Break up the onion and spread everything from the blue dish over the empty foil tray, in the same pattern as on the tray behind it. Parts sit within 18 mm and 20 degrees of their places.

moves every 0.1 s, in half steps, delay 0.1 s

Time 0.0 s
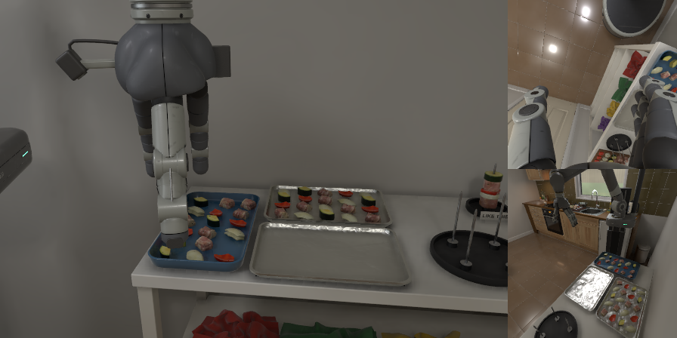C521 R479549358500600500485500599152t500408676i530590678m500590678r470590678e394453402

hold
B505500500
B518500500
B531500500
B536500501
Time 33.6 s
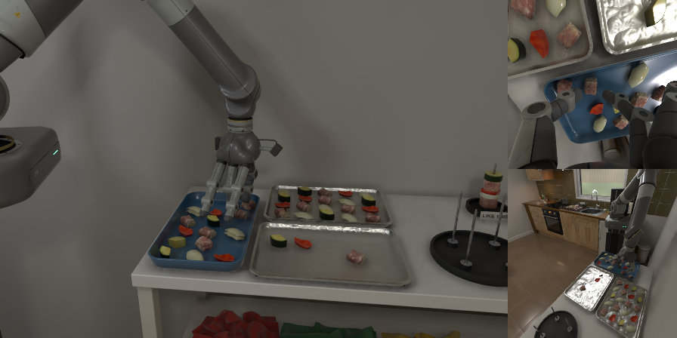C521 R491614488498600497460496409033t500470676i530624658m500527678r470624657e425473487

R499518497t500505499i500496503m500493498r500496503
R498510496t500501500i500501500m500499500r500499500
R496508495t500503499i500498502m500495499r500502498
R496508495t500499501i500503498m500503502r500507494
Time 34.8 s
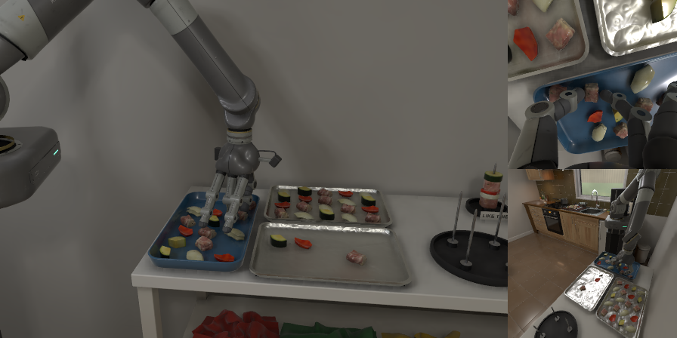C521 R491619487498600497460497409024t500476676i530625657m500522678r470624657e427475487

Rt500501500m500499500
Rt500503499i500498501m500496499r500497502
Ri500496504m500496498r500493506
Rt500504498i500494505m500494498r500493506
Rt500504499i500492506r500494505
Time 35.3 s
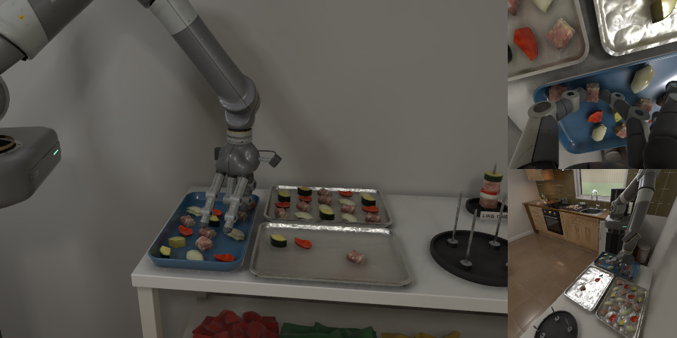C521 R491619487498600497460497409020t500477676i530621660m500521678r470619661e427475487

Rr500493505
Ri500494504r500494504
R500498500i500495503r500495503
R500490500
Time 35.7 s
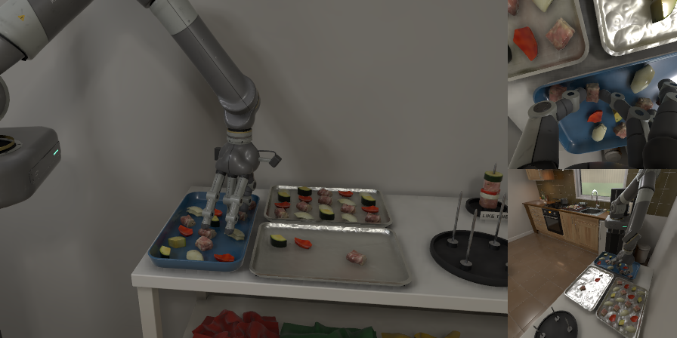C521 R491619487498600497460497409020t500478676i530613666m500521678r470613666e427475487

R500478500
R500466500
R502462497
R516468488500502500500
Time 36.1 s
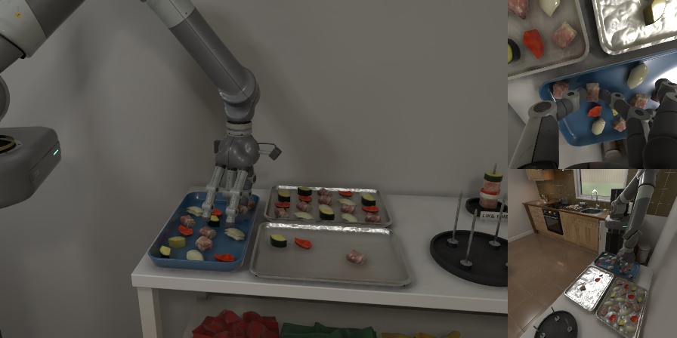C521 R491612487498600497460497409020t500478676i530611667m500521678r470611667e424471486

R535478476500506500500
R563486455500510500500
R583490440500512500500
R594492434500514500500
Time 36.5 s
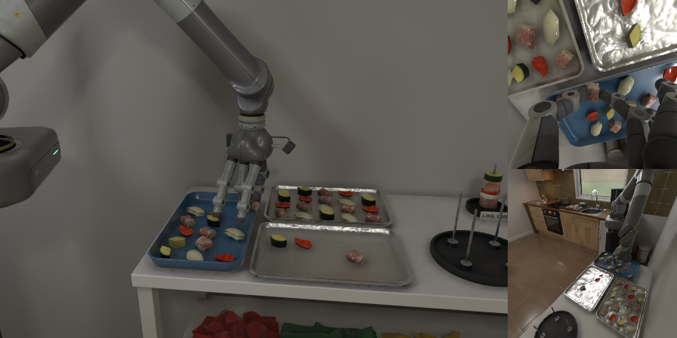C521 R503608478498600497454497412020t500478676i530611667m500521678r470611667e430474482

R593496436500514500500
R591498435500514500500
R591502435500514500500
R594508434501514498500
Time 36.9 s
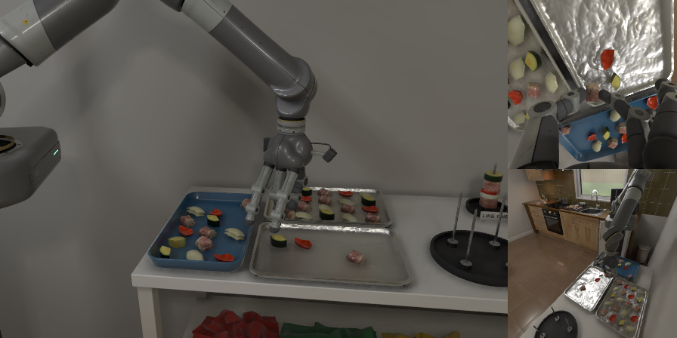C521 R524608463497600497444496417020t500478676i530611667m500521678r470611667e444485476

R590512436499514497500
R565512452499510497500
R538514474501506498500
R517520491
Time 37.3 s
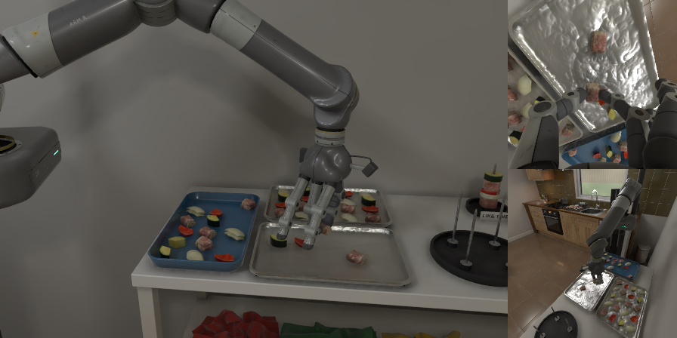C521 R538611452497600497438496422020t500478676i530611667m500521678r470611667e454496469

R504528498
R500528500
R500524500
R498518499
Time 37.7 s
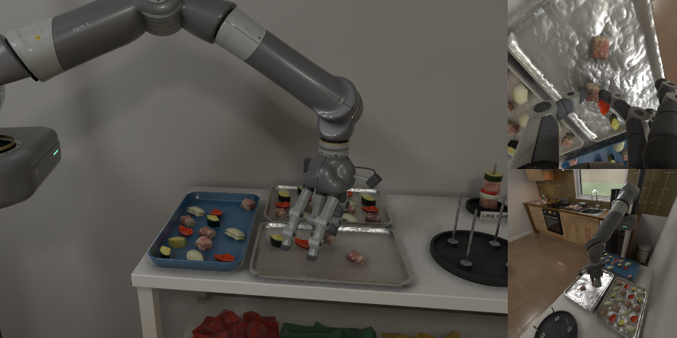C521 R539616452497600497438496422020t500478676i530611667m500521678r470611667e455500468

R500512500
R500504500
hold
hold
Rt500503499m500496499
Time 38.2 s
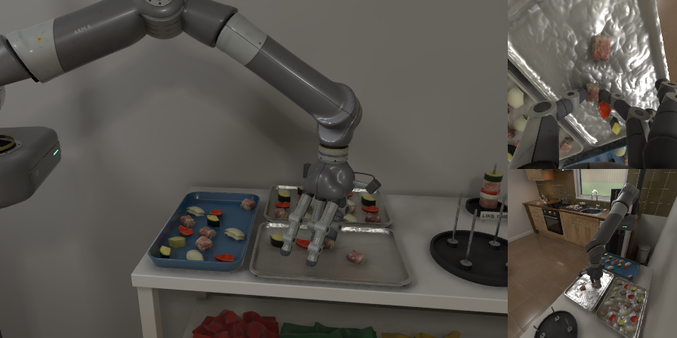C521 R539618452498600497438497422020t500478676i530611667m500521678r470611667e456501468

R500498500t500501500m500499500
Rt500499500m500501500
Rt500498500m500502500
Rt500496500m500503500
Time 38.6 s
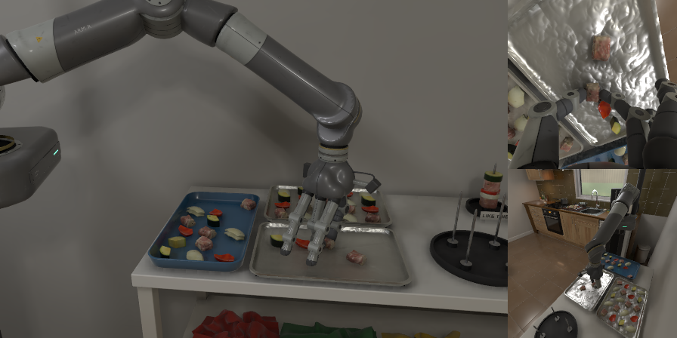C521 R539618452498600497438497422023t500477676i530611667m500523678r470611667e456500468

Rt500494500i500501499m500504500r500501499
Rt500494500i500507495m500504500r500507495
Ri500509494r500509494
Ri500511493r500511493
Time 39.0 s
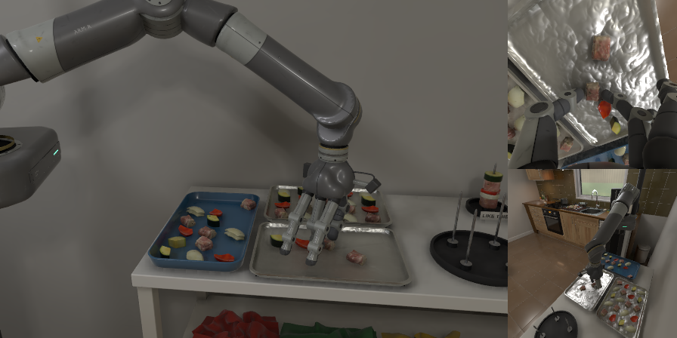C521 R539618452498600497438497422032t500471676i530616663m500527678r470616663e456500468

R500498500r500507494
R500488500i500504496r500504496
R500476500i500502498r500502498
R500468500r500505496
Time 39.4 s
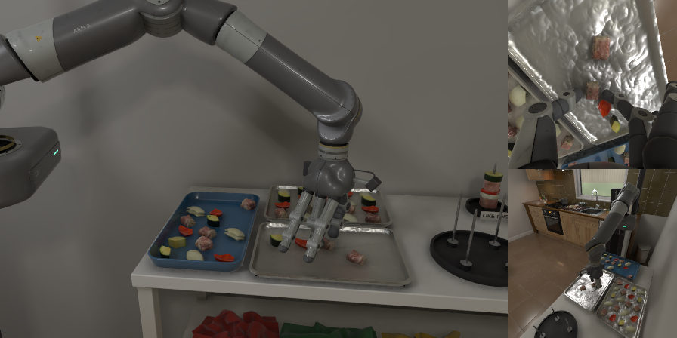C521 R539615452498600497438497422034t500470676i530623658m500527678r470620661e455499468

R497466501
R482472511500502500500
R462480522r500501499
R435486541497504501500
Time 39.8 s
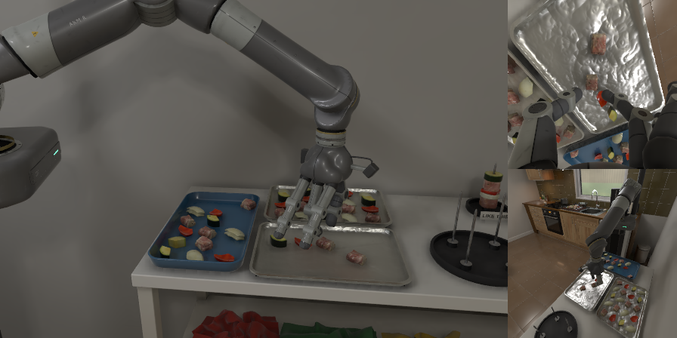C521 R535609454498600498437497423034t500470676i530624657m500527678r470625657e451492471

R413488554496508502500
R400492560498510503500
R399494559498508503500e437448537
R400498560498508503500
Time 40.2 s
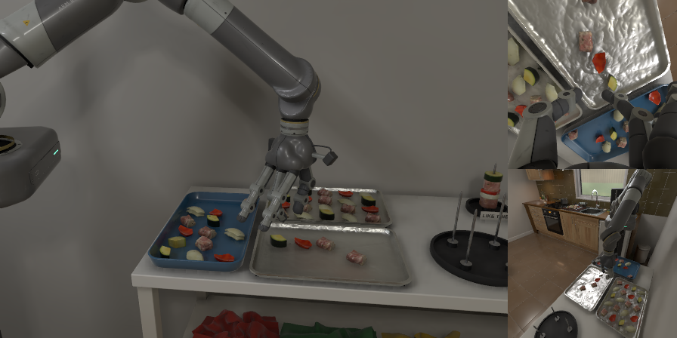C521 R514607467497600496432495427034t500470676i530624657m500527678r470624657e437480480

R402500561498508503500
R400502560498508503500
R401504559498508503500
R402508557498508503500
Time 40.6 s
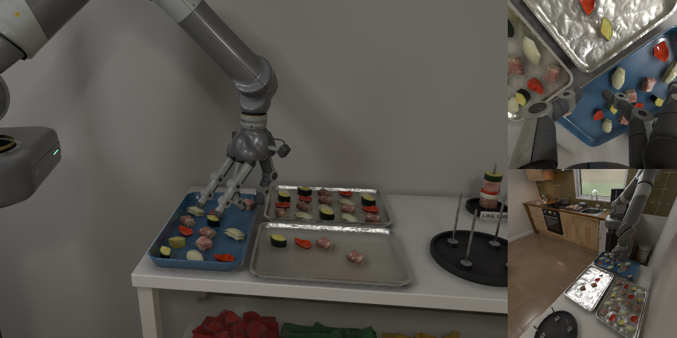C521 R493608481495600495427494431034t500470676i530624657m500527678r470624657e423472488

R407512557498506503500
R431512543498506503500
R458512524
R482508511
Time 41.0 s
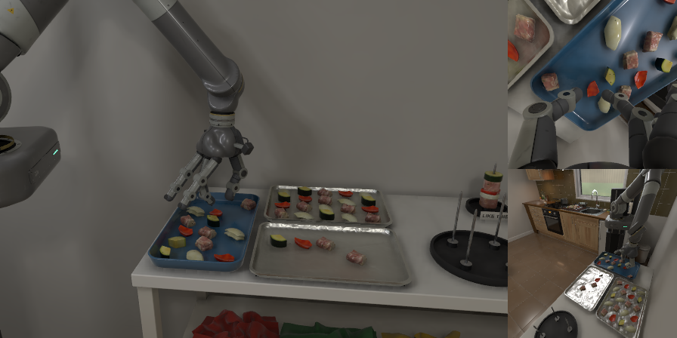C521 R477610490494600494425491435034t500470676i530624657m500527678r470624657e413470493

hold
R500500500
hold
R500502500t500502499m500498499
R500514500m500499500
R502524501t500502500m500499500
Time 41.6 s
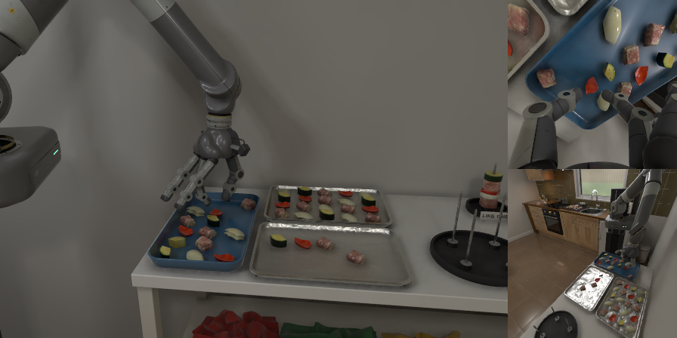C521 R476611491493600494425491435032t500471676i530624657m500526678r470624657e414471494

R503528499t500501500
R501526498
R500520500
R500514500
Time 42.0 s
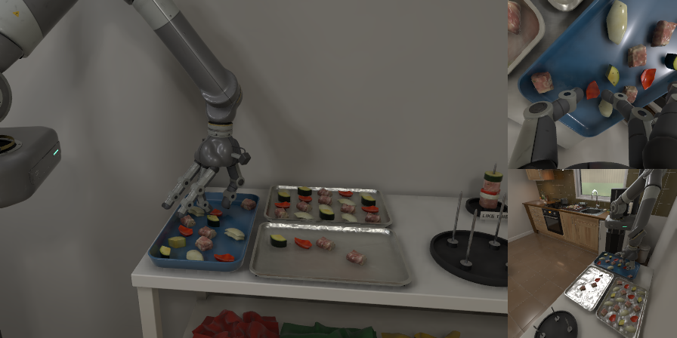C521 R477617491493600494425491435031t500472676i530624657m500526678r470624657e417474495

hold
hold
hold
R500500500t500505500m500495500
hold
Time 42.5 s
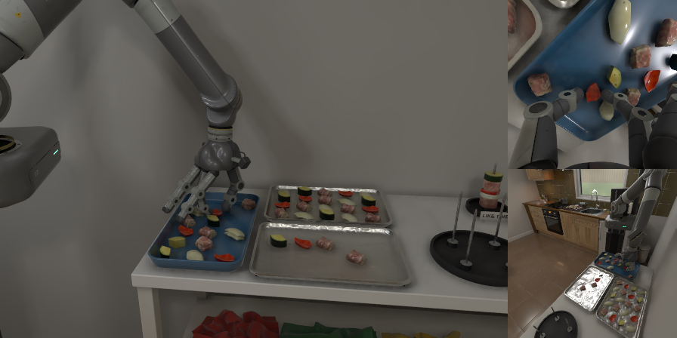C521 R477618491493600494425491435030t500472676i530624657m500526678r470624657e417474495

Rm500495500
Rt500505500m500495500
Rt500505500m500495500
Rt500501500m500499500
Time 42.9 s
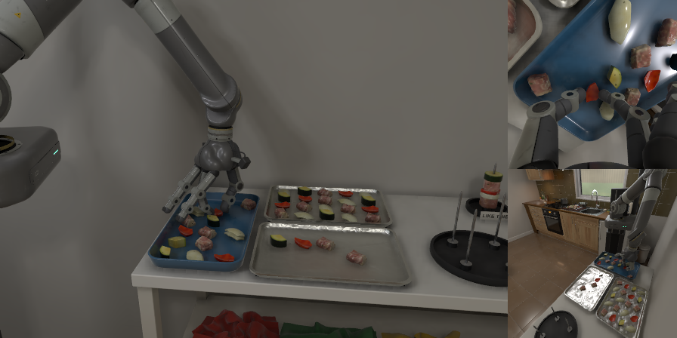C521 R477618491493600494425491435019t500478676i530624657m500520678r470624657e417474495

Rt500501499i500498502m500496498r500498502
Ri500494505r500495504
Rt500503499i500493506m500495498r500494505
Ri500492506m500496499r500495504
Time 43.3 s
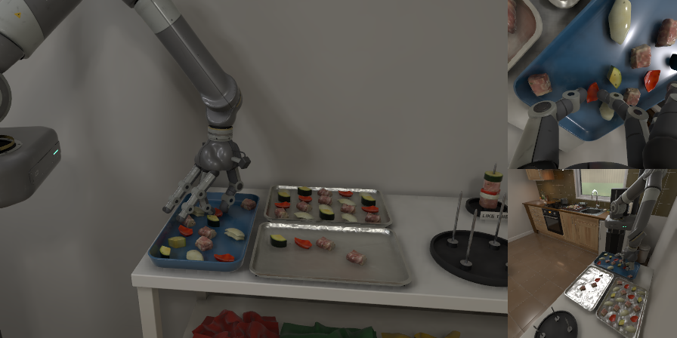C521 R477618491493600494425491435016t500478675i530621660m500518677r470621660e417474495

Ri500492506r500494505
Rr500494505
Ri500496503
R500494500i500497502r500499501
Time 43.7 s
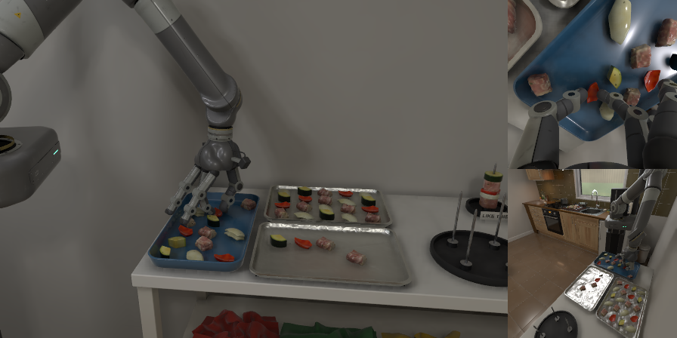C521 R477618491493600494425491435015t500480675i530613666m500518678r470615665e417474495

R500484500r500502499
R500472500
R500464500
R506466497500490500500
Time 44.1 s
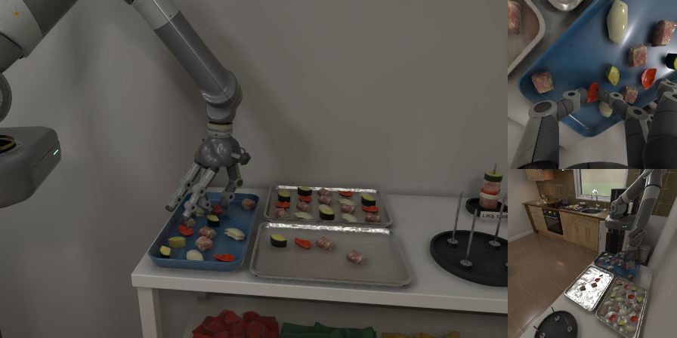C521 R477614491493600494425491435015t500480675i530611668m500518678r470614666e414471494

R518476492500474500500
R539488485500450500500
R558490480499424502500
R568490475497410501500
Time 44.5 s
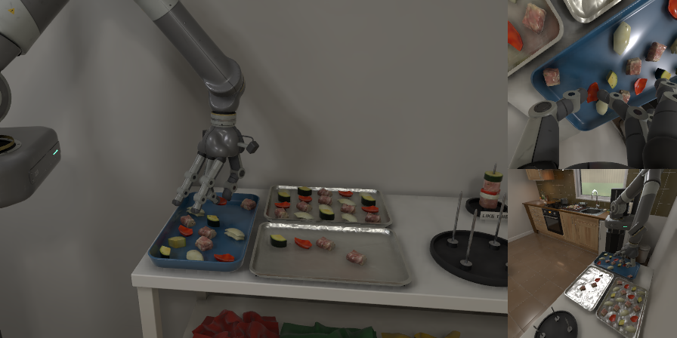C521 R483609488495600493447491416015t500480675i530611668m500518678r470614666e418470489

R571492474498406499500
R571494474500404500500
R572496472500404500500
R570496471501404498500
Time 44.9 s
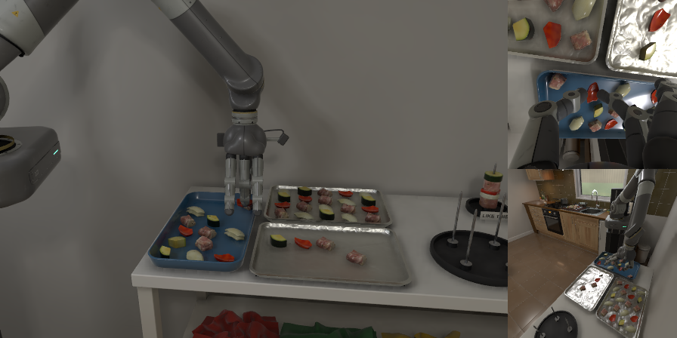C521 R498608482501599490517490402015t500480675i530611668m500518678r470614666e428471480

R570496471501404498500
R570496471500404500500
R572500472500404500500
R570502471501406498500
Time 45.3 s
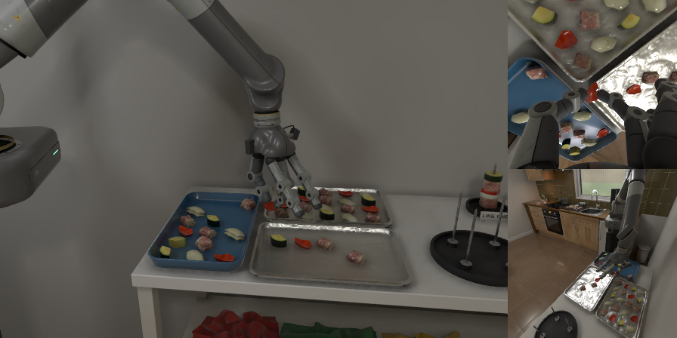C521 R514607476507600493579490440015t500480675i530611668m500518678r470614666e438473467

R567500472502408497500
R567500472501410498500
R567502472501412498500
R566502474501414498500
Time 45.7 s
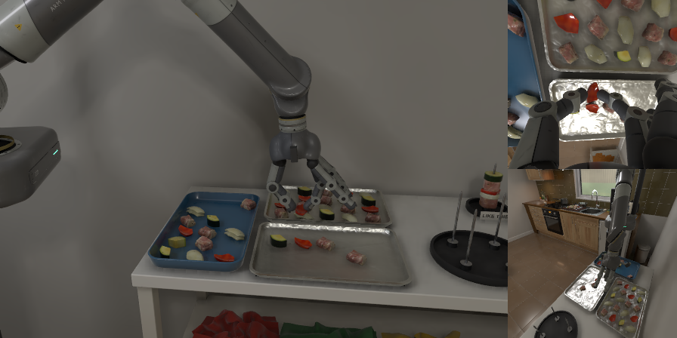C521 R530607470510599500599490506015t500480675i530611668m500518678r470614666e448479452

R563502474501416498500
R560504477501420498500e541552433
R560508477501420498500e541562433
R562508476503420499500e540576435
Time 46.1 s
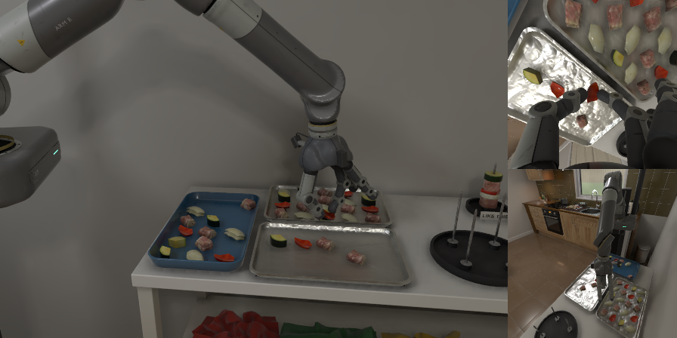C521 R544608465508599507576489564015t500480675i530611668m500518678r470614666e457490437

R556508479503430499500e538582443
R540510484501450498500e525562468
R521514491501470498500
R508522498
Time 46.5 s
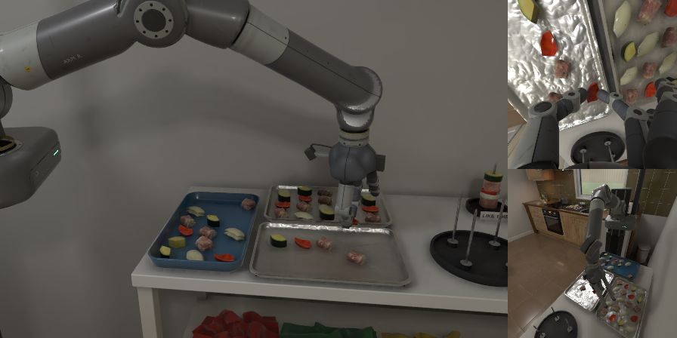C521 R554610460504599511539488591015t500480675i530611668m500518678r470614666e463505430

R503528499
R500528500498500499500
R499520502
R499514502
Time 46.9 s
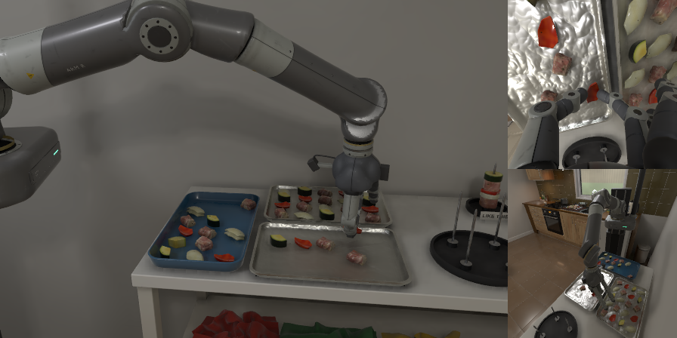C521 R555616460504599511536488592015t500480675i530611668m500518678r470614666e464508430

R500510500
hold
hold
hold
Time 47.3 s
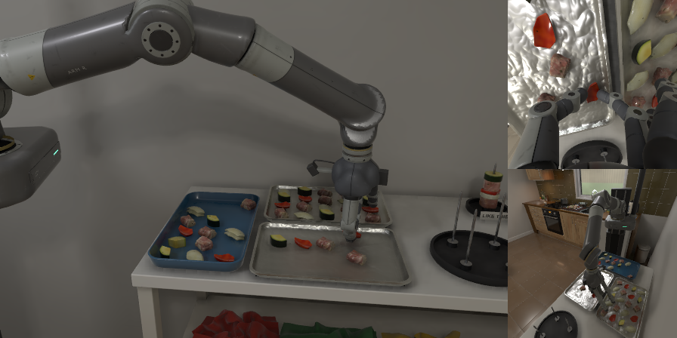C521 R555617460504599511536488592015t500480675i530611668m500518678r470614666e464509430

Rt500501500m500497499
R500498500t500501500m500499500r500501500
Rt500499500m500501500
Rt500497500m500503500
Rm500503500r500499501
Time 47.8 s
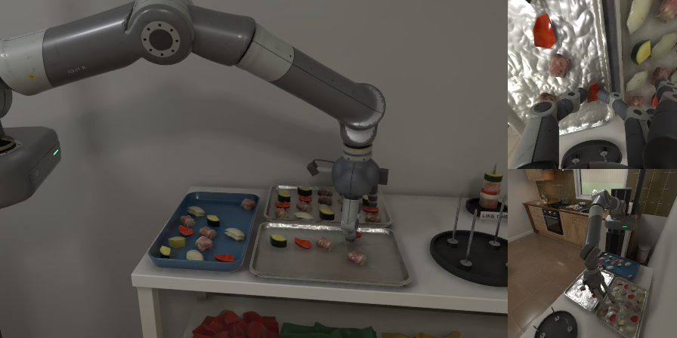C521 R555617460504599511536488592017t500479675i530611668m500519678r470614666e464508430

Ri500502499m500503500r500499501
Rt500498500i500508495r500506496
Ri500510492m500502500r500508493
R498498499i500509493r500509492
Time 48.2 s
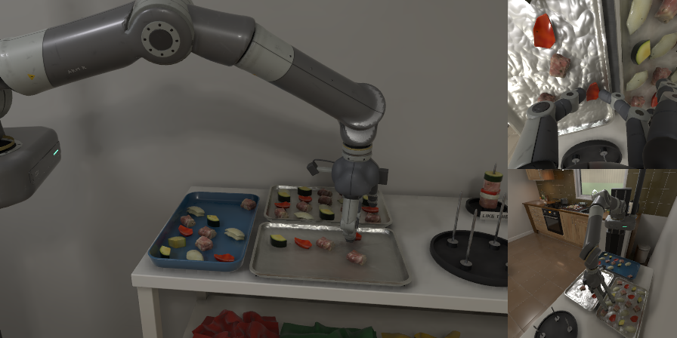C521 R555617460504599511536488592022t500476675i530616664m500522678r470616665e464508430

R498488499t500499500i500505496r500506494
R500476500r500504497
R500468500i500504496r500503498
R497464501i500504496
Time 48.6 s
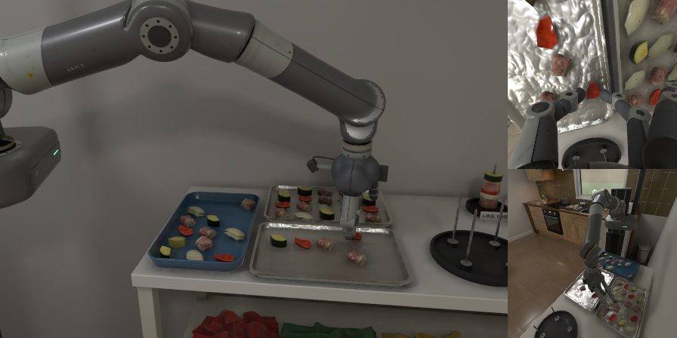C521 R554614460504599511536488592024t500475675i530621660m500523678r470624657e463506430

R479472504500506500500
R456482509500512500500i500505496
R428486516499516502500
R407488520499520502500
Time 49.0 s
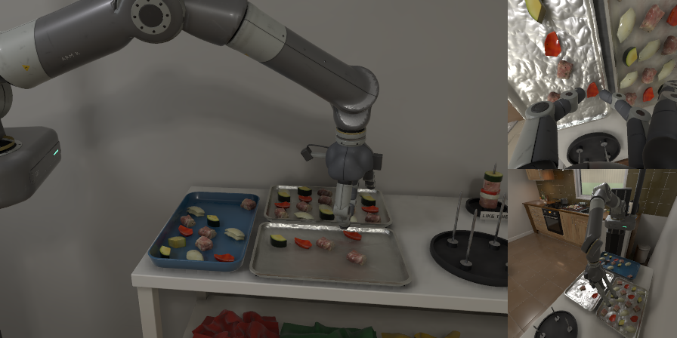C521 R548608462505599511542488590025t500475675i530623659m500523678r470625657e458494429

R395492522497526501500i500501499
R383494522496528502500
R376498527497528505500
R373500528497530505500
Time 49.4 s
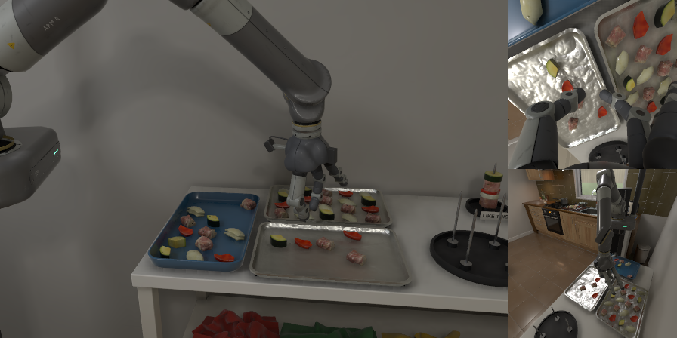C521 R524607467507599508559490580025t500475675i530625656m500523678r470625657e446475433

R374502526498530503500
R374504526498530503500
R374508526497530505500e450456534
R376512527497530505500
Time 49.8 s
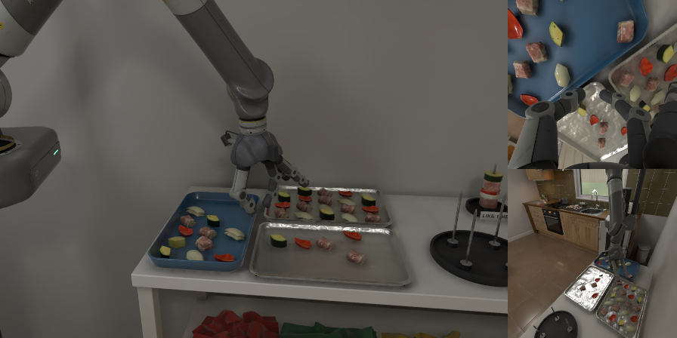C521 R496607473507600505576492564025t500475675i530625657m500523678r470625657e433462441

R395514522500526504500
R428514516500518504500
R463512508
R489506503499502502500
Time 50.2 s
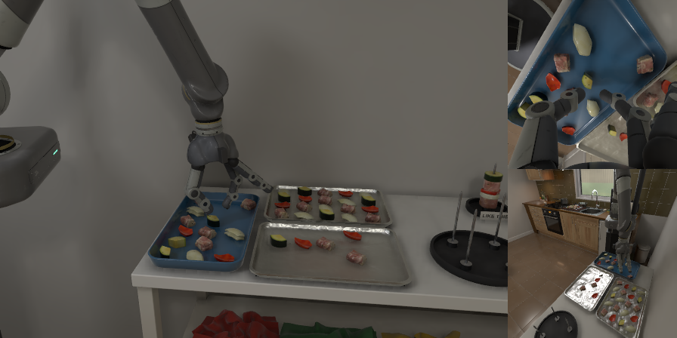C521 R476610478505600503586494551025t500475675i530625657m500523678r470625657e427458447

hold
hold
hold
R500514500t500497500m500503500
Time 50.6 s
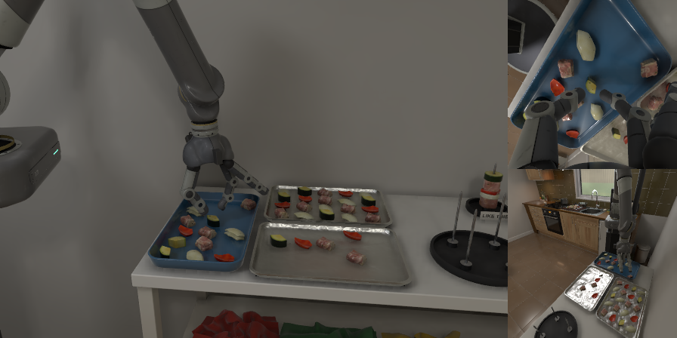C521 R475611478505600503586495550025t500475675i530625657m500523678r470625657e428458447

R500526500500502500500
R500528500m500502500
R500524500
R500520500
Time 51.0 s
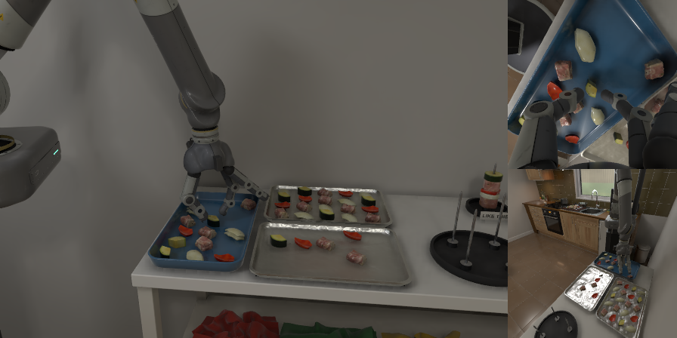C521 R475616478504600502587495549030t500473676i530625657m500526678r470625657e431461449

R500514500
R500506500
hold
hold
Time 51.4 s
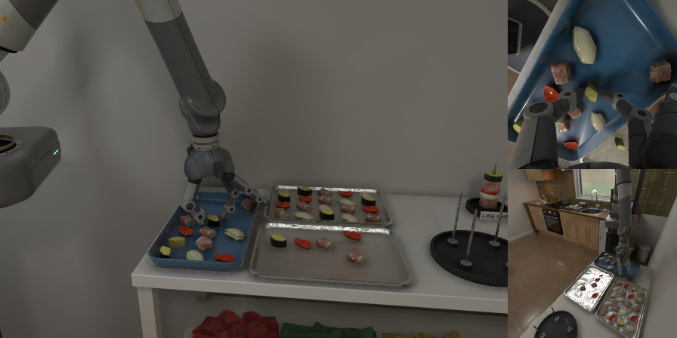C521 R475618478505600502587495549030t500472676i530625657m500526678r470625657e433463450

hold
Rt500503500m500496500
Rt500504500m500495500
Rm500495500
Rt500504500m500495500
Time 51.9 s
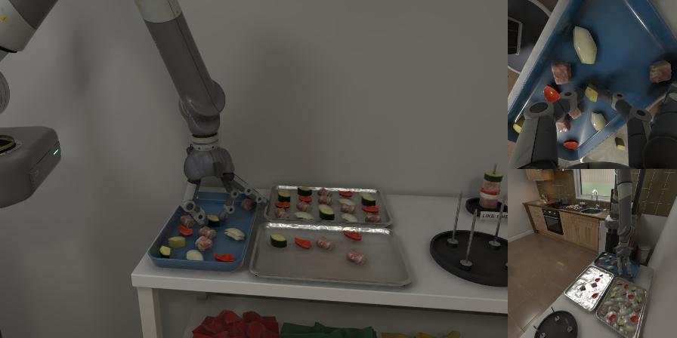C521 R475618478505600503587495549024t500475675i530625657m500522678r470625657e432462450

Rt500504500m500495500
Rt500504500m500495500
Rt500501500i500498502m500496499r500499501
Rt500501499i500495504m500496498r500497503
R500502500i500495505r500495504
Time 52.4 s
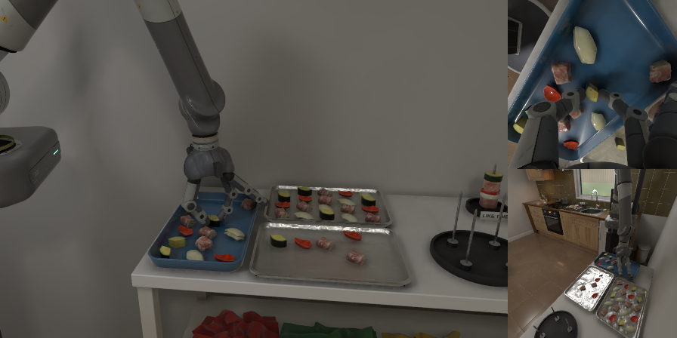C521 R475618478505600503587495549019t500477676i530624657m500519679r470624657e432462450

Ri500495504m500497498r500495504
Ri500494504m500498499
Rr500495504
Ri500495503r500494504
